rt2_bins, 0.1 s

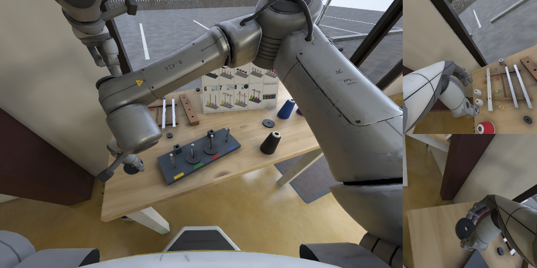R 358 223 86, 1 1 -100, 55 84 1, 52, tips 12 14 134, 25 82 135, 7 81 135, -11 45 64. L 558 254 285, 0 0 -100, -81 -58 0, 60, tips 12 -13 134, 26 -89 136, 7 -89 135, -11 -43 71. Base. Camera 134 1 475, 67 -1 -74, -2 -100 0

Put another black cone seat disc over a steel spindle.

0 131 112 138 127 128 119 164 128 128 128 128 128 128 128 128 128 128 128 128 128 128 128 128 128 128 106 128 128 128 128 128 128 128 128 128 128 128 128 128 128 128
